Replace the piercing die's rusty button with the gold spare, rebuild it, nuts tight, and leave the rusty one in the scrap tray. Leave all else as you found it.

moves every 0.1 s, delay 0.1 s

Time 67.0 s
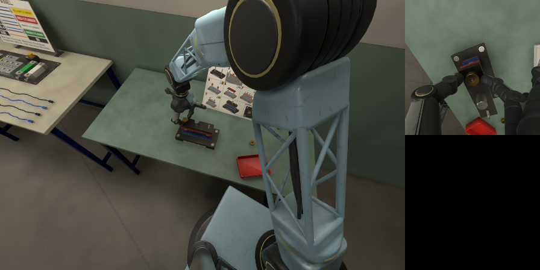C559 R481667376499600500578500563035t500469676i530621660m500528678r470621660e525524300

R500499500500546499500m500495500r500504497
R500500500500530499500t500504500i500501499m500495500
R500500500500511500500t500504500
Rt500503499i500499501m500494498r500499501
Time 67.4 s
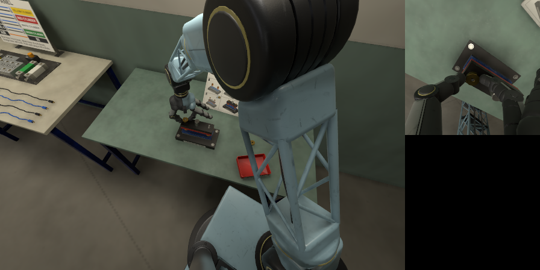C559 R481667376500600500597500522026t500474676i530624657m500524679r470625657e520524297

Rt500506498i500493506m500488496r500495504
R500500500500497500500t500510496m500482493r500491507
R500500500500482500500i500492506r500492506
R500500499500463500500t500511497i500492506m500482494r500492506
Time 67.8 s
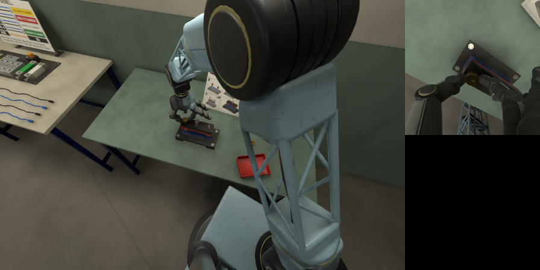C559 R481667376500600500594500533023t500475675i530618663m500522678r470617663e521524298

R500499500500453500500i500492506r500492506
R500499500500451500500i500492505r500492505
R500500499500451500500i500492505r500492505
R501500499500452501500i500492505r500492505
